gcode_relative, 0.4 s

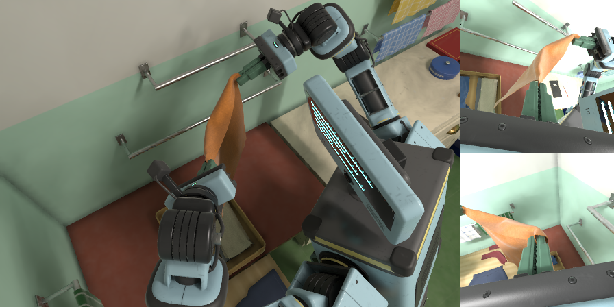R 460 6 671, 49 77 -41, 85 -53 0, 2. L 377 248 673, 42 -74 -52, -60 -66 45, 2. Base. Camera 142 491 1220, 33 -45 -83, -83 -56 -3

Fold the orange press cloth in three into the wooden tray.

T1 G91 G1 X28.1 Y35.5 Z-64.7 A-4.3 B2.5 C1.6 S0.0
T2 G91 G1 X-10.5 Y14.4 Z-63.5 A3.7 B13.7 C7.8 S0.0
